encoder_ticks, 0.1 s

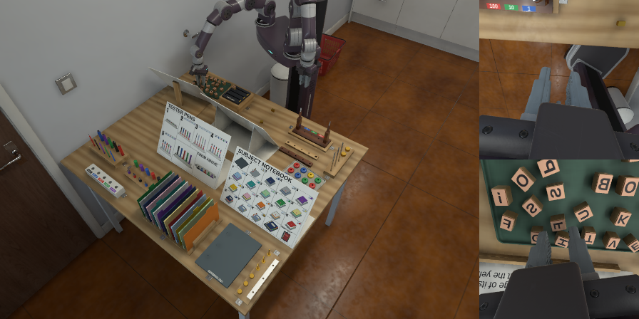R joints -11 62 18 59 1 40 139, 555 -86 55, 0 1 -100, -79 62 0, 25. L joints 72 0 16 131 -1 34 -51, 138 431 269, -1 0 -100, 35 -94 -1, 23. Torso joints 793. Base. Camera 1013 1646 1420, -24 -59 -77, -91 41 -3
1918,2756,2255,2723,2056,2505,3631,25,2864,2045,2225,3540,2034,2431,1473,23,793,0,0,2048

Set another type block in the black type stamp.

1917,2783,2256,2706,2056,2492,3632,25,2865,2045,2225,3540,2034,2431,1473,23,793,0,0,2048
